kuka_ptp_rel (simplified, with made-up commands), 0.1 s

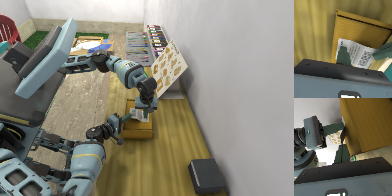R joints 123 41 -108 128 -13 -45 12, 536 -13 951, 72 68 -13, -9 -9 -99, 0. L joints 139 -1 -106 51 -68 86 -46, 626 -2 937, 4 -1 -100, -99 10 -4, 0. Torso joints 327. Base. Camera 533 -545 1582, 12 72 -68, 99 -10 7

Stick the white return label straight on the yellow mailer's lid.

R: PTP_REL {A1 -0.01, A2 0.01, A3 -0.02, A4 0.08, A5 0.04, A6 -0.16, A7 -0.02}
R: GRIP(12.2)
L: GRIP(0.2)
